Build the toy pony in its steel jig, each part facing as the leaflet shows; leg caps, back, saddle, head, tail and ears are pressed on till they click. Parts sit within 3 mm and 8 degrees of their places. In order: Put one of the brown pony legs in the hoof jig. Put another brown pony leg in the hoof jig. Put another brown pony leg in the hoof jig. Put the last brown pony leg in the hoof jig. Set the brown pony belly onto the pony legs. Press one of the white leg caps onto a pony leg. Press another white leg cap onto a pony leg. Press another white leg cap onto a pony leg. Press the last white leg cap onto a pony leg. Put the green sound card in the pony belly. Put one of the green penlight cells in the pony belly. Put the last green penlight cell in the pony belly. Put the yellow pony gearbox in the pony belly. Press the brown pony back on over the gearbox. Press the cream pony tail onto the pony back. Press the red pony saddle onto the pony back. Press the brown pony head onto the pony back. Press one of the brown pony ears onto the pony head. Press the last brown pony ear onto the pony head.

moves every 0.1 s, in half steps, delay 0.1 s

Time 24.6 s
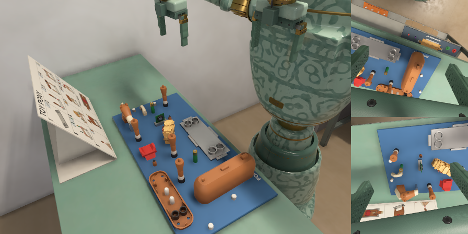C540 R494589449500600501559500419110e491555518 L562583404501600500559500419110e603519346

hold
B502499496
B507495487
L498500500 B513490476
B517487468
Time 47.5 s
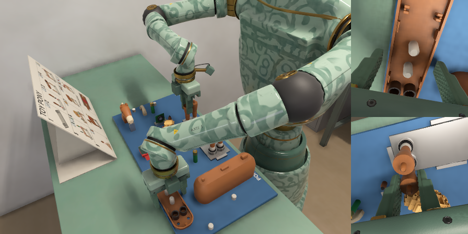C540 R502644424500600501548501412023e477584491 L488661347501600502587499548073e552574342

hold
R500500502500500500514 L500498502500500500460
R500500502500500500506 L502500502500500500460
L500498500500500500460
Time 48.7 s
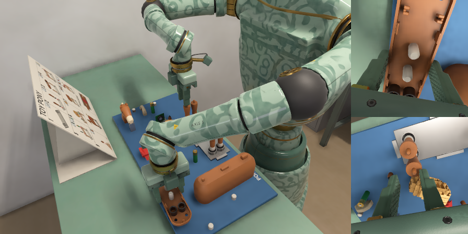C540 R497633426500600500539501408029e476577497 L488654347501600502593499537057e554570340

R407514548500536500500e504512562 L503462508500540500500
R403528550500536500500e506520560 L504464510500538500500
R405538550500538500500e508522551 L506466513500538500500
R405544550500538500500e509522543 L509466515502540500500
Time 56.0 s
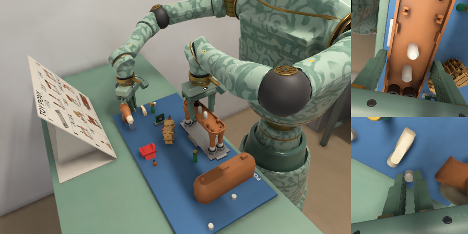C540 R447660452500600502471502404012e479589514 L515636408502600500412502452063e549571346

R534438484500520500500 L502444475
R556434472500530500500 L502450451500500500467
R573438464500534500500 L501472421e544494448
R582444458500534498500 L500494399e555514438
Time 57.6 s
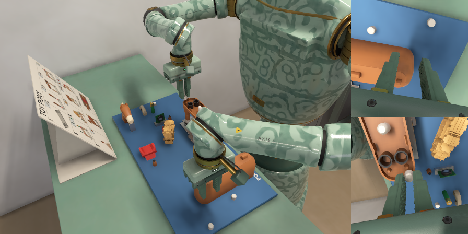C540 R501630424500600501412501453012e477586490 L514645335501600502412502453030e584585319

L500538451
L498528478
L499514494
hold
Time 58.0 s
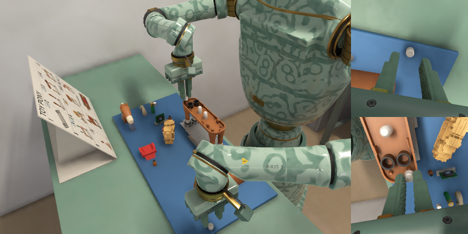C540 R501630424501600501412501452012e477586491 L514653325501600502412502453030e585588319

hold
R500510500
R502522500
R502524500
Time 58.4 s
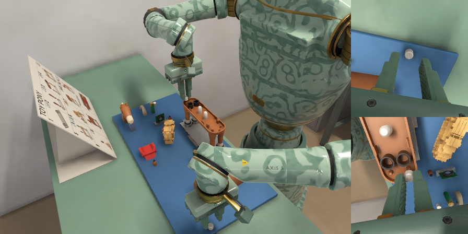C540 R501631424501600501412501452012e477587491 L514653325501600501412501453030e585588319

R502520502
R500516502
R500514500
R500508500 L500500500
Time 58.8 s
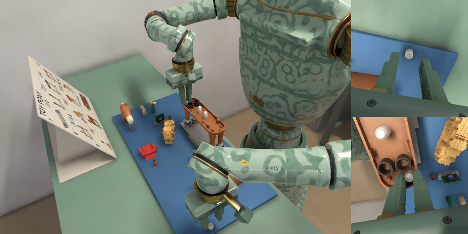C540 R501635424501600501412501452012e477589491 L514653325500600501412501453030e585588319

hold
hold
hold
R500504502 L500514502
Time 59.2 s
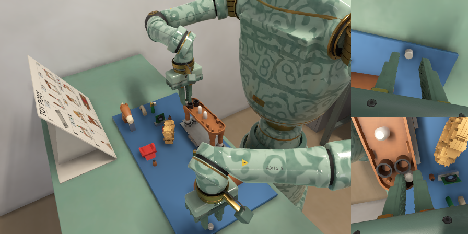C540 R501636424500600501412501452012e477589491 L514653325500600501412501452030e585588319

R500500502 L500528502
R500500500 L500532502
L500526500
L500516500
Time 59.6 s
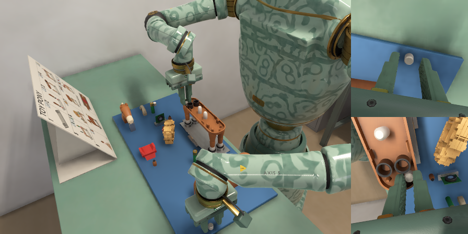C540 R501636424501600501412501452012e477589491 L514659325501600501412501453030e584591320

hold
hold
R502500502500500500514 L500498502500500502470
R502500502500500500506
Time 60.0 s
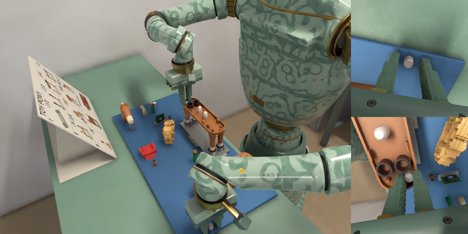C540 R501636424501600501412501452014e477589491 L514660326500600502412501452024e584592320

hold
R500500500
R500496500 L502496500
R500484500 L502478500
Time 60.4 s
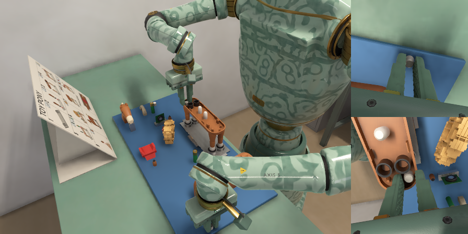C540 R501636424501600501412501452018e477589491 L514659326500600502412501452012e585592320

R499470504 L501458506
R485476519 L504436524
R467490536498500500512e498498547 L507422543
R451510557e502508573 L509424569500500498500
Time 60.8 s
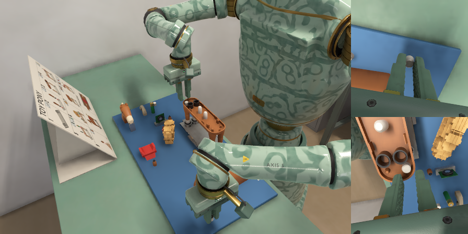C540 R498631427501600500412501452021e477587496 L515648330499600501412500452012e586586318

R437526571 L511434589
R430536578 L513446601
R430542578 L514454607
R430544578 L514462609
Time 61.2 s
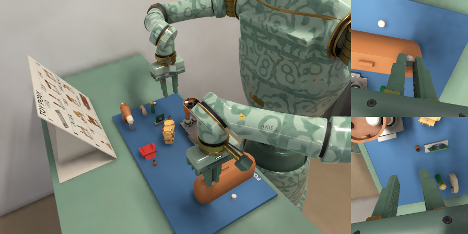C540 R484638443501600500412501452030e479588515 L517636350500600501412500452012e582579319

R431546576 L514466611
R437550571 L515470613
R445552562 L515472613
R462546543 L513478605
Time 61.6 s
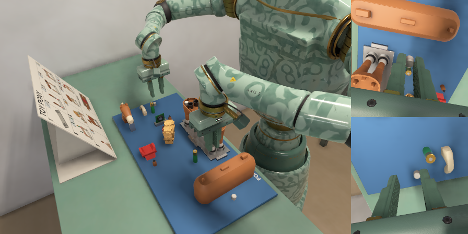C540 R471649458501600500412501452030e484590528 L520629372500600500412500452012e572573324

R481536521 L514484595
R495520507 L509496569
L507506541
L503506518
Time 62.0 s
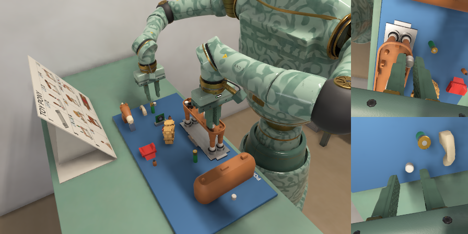C540 R468654461501600500412501452030e485592530 L521628387501600500412501452012e564570330

L503502506
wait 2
R500500500
hold
L500506500
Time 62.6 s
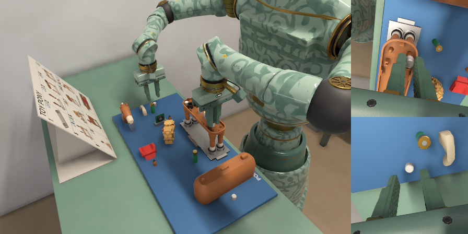C540 R468654460501600500412501452030e485592530 L522629388501600501412501453012e564570330

L500516500
L502522500
L502522500
L502518500
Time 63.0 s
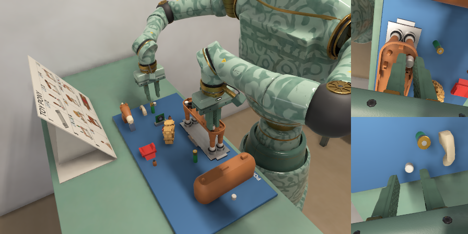C540 R468654460501600500412501452030e485592530 L522633388501600501412501452012e564573330

L500514500
L500510500
hold
L502506500
hold
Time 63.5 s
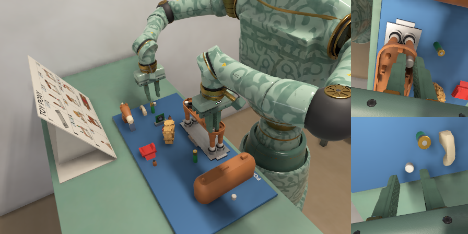C540 R468654461501600500412501452030e485592530 L522634388501600501412501452012e564574330

hold
R500514500 L500502500
R500528500502502500500 L500500500
R502534498
R502528498500500502500
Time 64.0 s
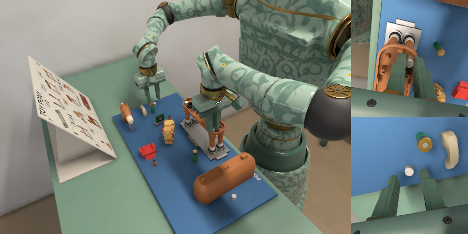C540 R468659460501600501412502453030e485594529 L521634388501600501412501452012e564574330

R502516500
hold
hold
R500498500500500500470 L502500500500500500515
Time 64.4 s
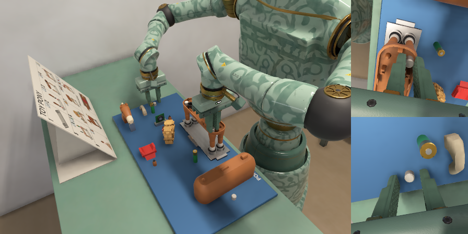C540 R468661460500600501412501453030e486595529 L521634388501600501412501452012e564574330

L502500500500500500507
hold
hold
R502496500 L500496500
R504478499 L500484500
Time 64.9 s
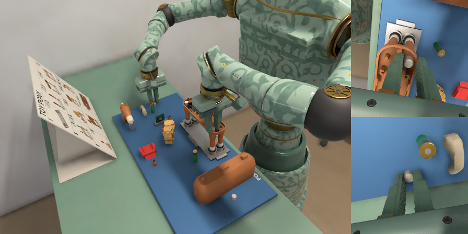C540 R468661460500600501412501453012e485595529 L522634388501600501412501452019e564574330

R509458494 L501470496
R529440477 L507472479
R550432459 L513484453500500500511
R566430445 L520500426
